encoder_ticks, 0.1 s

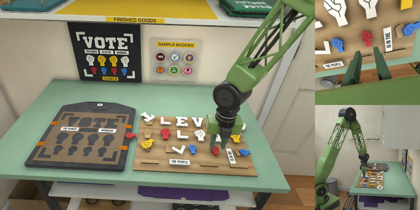R joints 10 25 136 1 19 47, 579 -91 59, 0 0 -100, -85 -53 0, 29. Torso joints 557. Base. Camera 487 472 648, 42 -67 -61, -84 -54 2
2163,2335,3597,2056,2260,2586,29,557,0,0,2048

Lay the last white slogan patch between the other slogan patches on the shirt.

2185,2335,3649,2046,2211,2570,29,557,0,0,2048
